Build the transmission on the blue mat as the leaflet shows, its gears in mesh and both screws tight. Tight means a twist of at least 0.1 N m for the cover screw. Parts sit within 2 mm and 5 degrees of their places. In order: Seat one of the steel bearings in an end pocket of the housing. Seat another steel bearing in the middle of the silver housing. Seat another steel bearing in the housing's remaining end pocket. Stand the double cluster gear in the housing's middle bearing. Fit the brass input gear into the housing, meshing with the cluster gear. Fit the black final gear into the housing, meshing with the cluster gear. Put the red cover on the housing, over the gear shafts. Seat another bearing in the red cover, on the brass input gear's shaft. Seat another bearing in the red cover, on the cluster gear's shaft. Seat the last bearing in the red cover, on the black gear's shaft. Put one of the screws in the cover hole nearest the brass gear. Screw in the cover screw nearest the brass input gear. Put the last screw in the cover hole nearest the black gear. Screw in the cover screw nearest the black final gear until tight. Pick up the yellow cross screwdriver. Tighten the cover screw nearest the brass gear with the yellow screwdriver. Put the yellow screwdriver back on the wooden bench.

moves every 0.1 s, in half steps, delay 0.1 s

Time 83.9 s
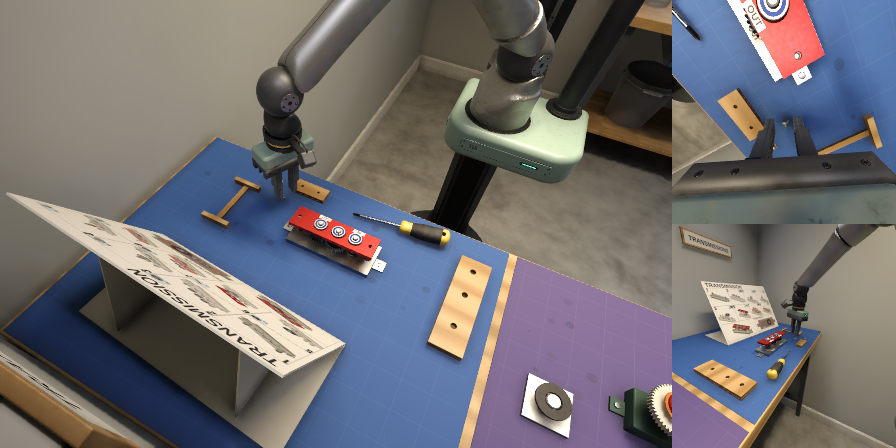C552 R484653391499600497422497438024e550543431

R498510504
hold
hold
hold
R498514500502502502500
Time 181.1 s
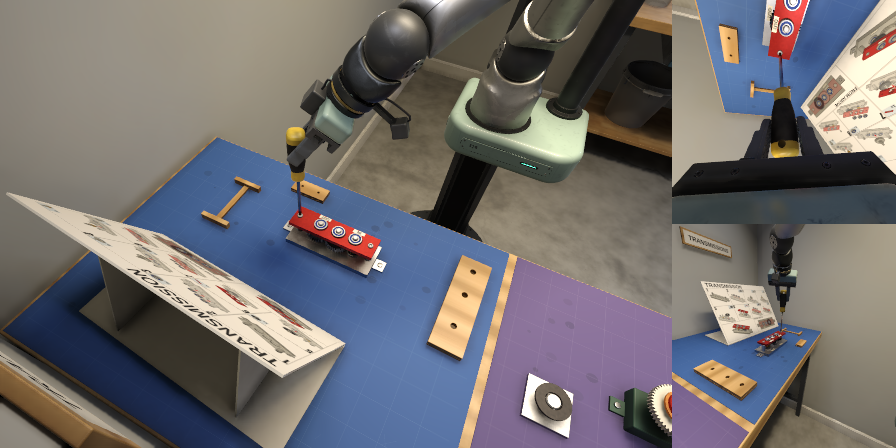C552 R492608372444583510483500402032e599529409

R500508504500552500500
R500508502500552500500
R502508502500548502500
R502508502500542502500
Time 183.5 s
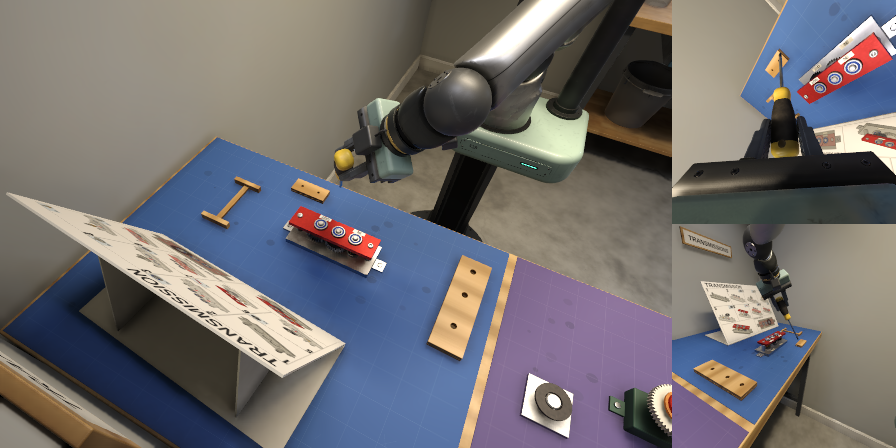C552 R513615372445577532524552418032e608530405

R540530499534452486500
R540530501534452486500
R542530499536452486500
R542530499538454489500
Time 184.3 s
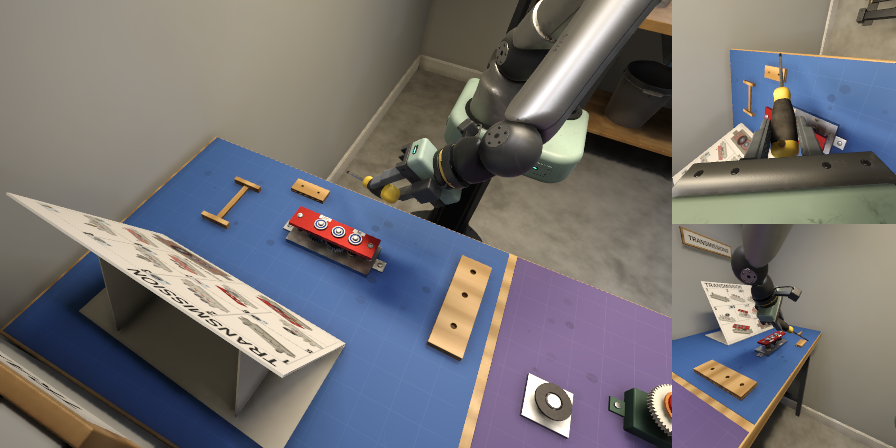C552 R530627372437572531572568487032e614529407

R540534499540456487500
R542534499540456487500
R542534501542456489500
R540534499541458491500
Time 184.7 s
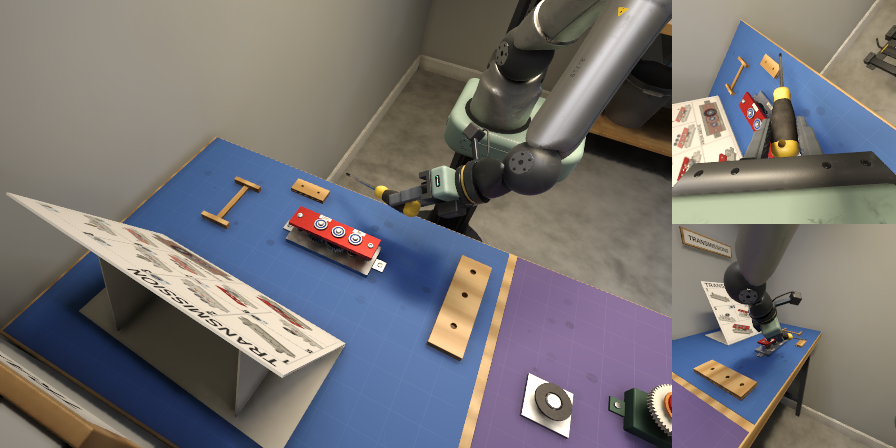C552 R540636372433568529573556539032e617530405

R540534499542458489500
R540536499544458489500
R540538499544460489500
R539538497541462491500
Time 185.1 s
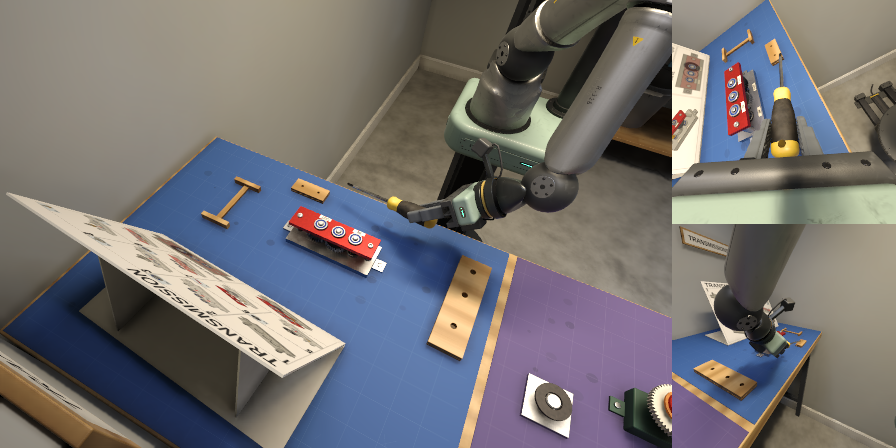C552 R549644372429564528558531576032e620533401

R534536500537466493500
R526538501527474493500e519526476
R516540500519484496500
R508534499510492499500
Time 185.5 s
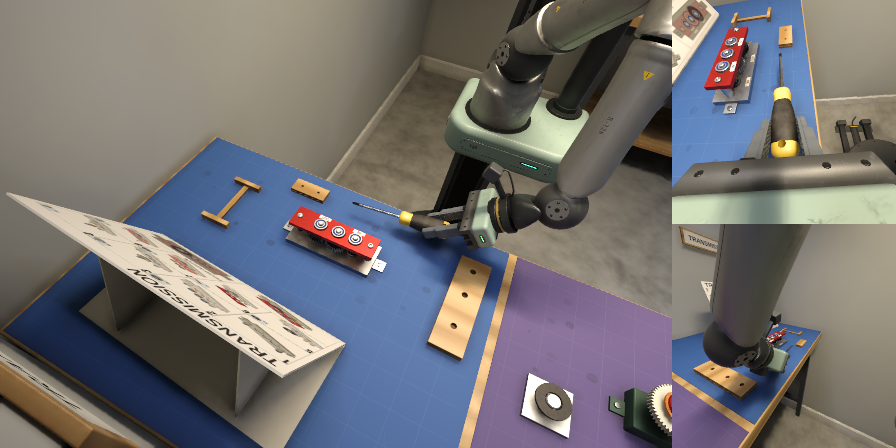C552 R557652371426562526537504593032e623538396

R502524498
R500512500
hold
hold
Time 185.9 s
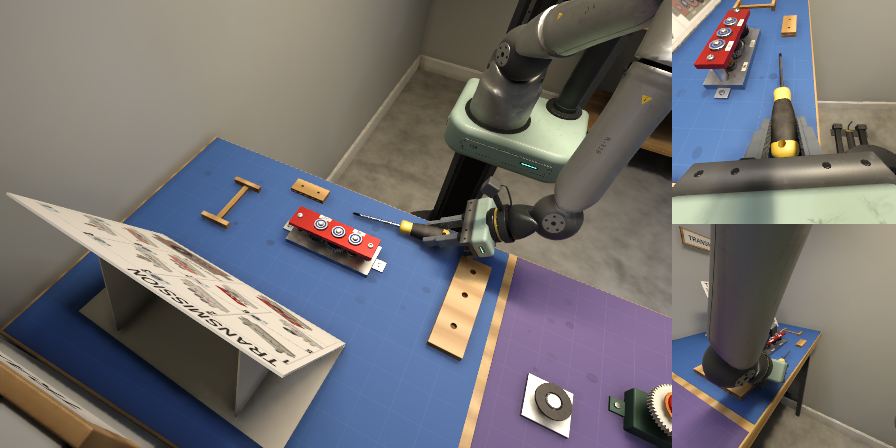C552 R558658371425561527533500594032e624543392

R500500502500500500515
hold
R500500500
hold
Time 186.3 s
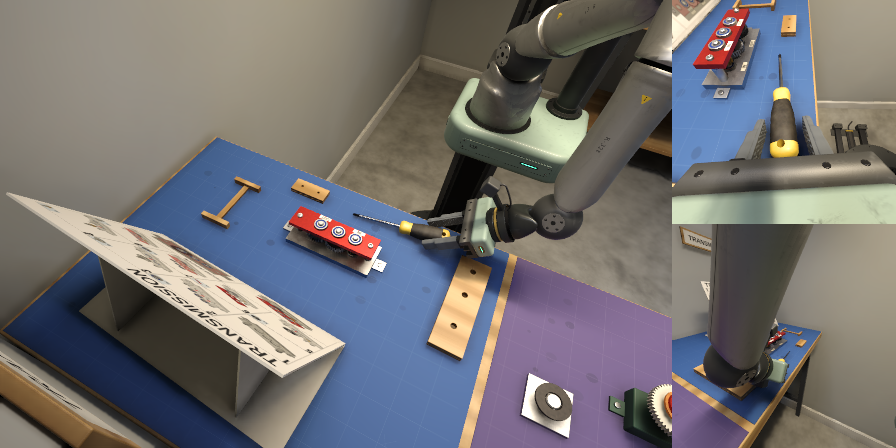C552 R558658371425561526533500594047e624542392

R500498500
R500484500
R500466500
R505448505
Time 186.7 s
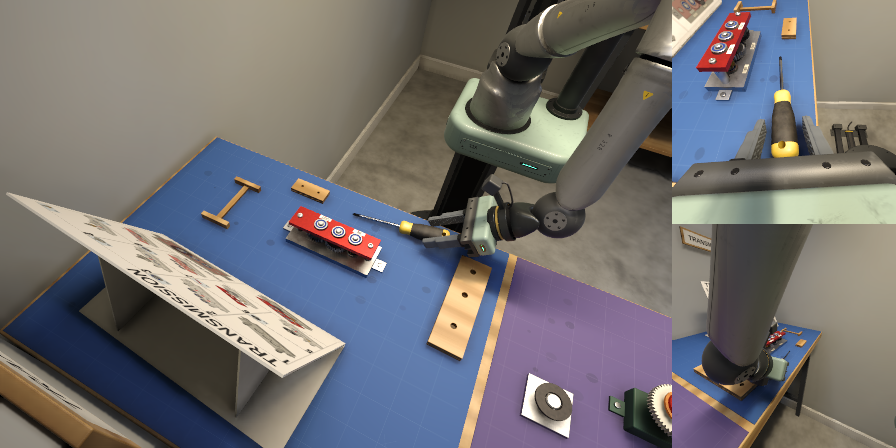C552 R558656371425561527533500594047e624541393

R513434510
R520426517
R528426522
R531432524
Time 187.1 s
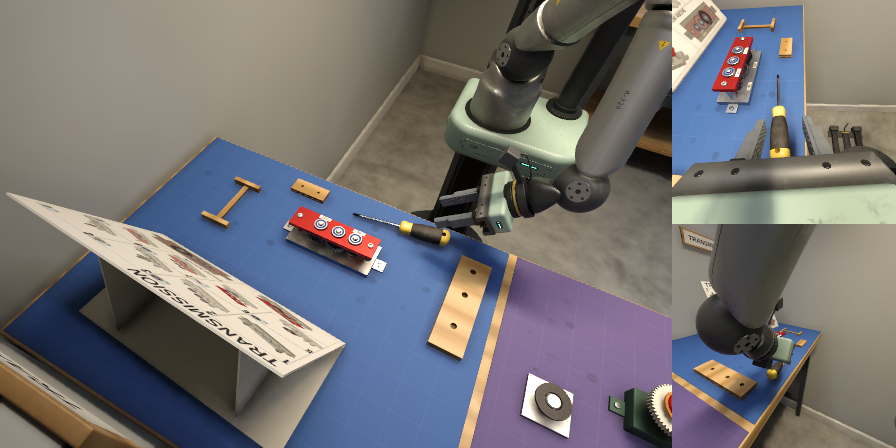C552 R560643373425561526533500594047e623531404

R529438524
R524450521
R520462517
R515478512
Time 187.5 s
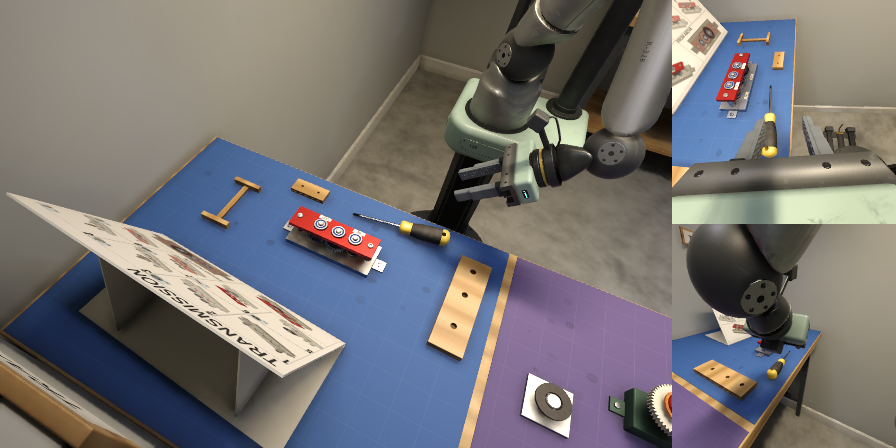C552 R567628379425561526533500594047e623523418

R511490507
R506498503
hold
hold
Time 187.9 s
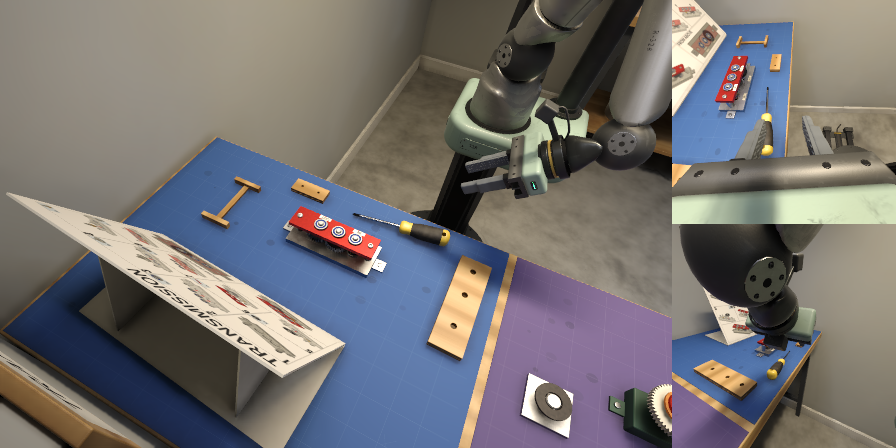C552 R569626380425561526533500594047e623521422

hold
hold
hold
hold
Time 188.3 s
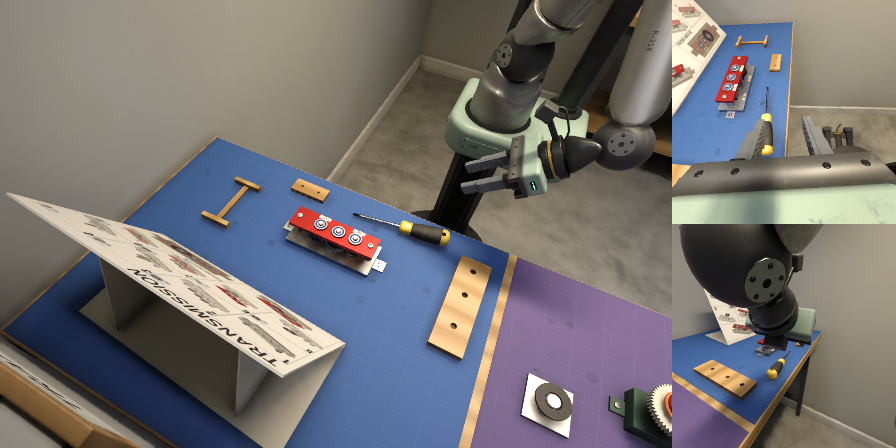C552 R569626380425561526533500594047e623521422

hold
hold
hold
hold
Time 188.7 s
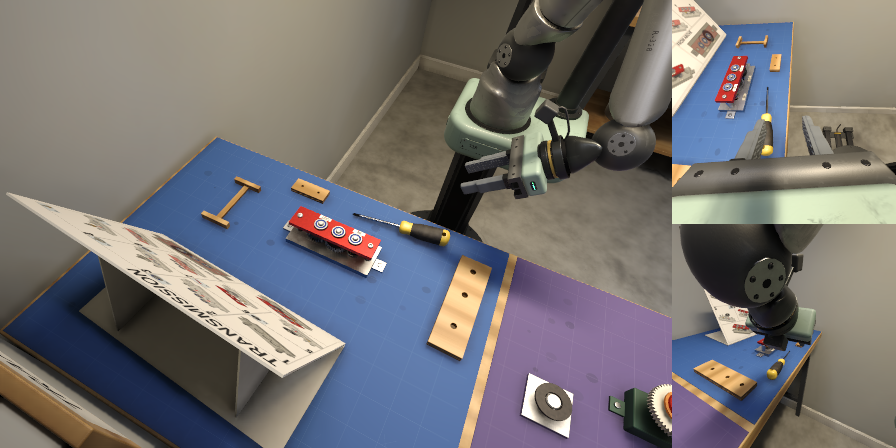C552 R569626380425561526533500594047e623521422

done
